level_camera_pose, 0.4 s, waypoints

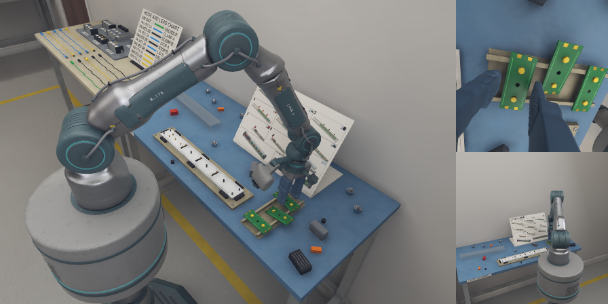R 190 814 737, -15 98 -10, -82 -18 -55, 47. Base. Camera 853, 1 64 77, 100 -1 0
R547703434485598490418482445047 B500500500

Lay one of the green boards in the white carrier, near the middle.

R548706435
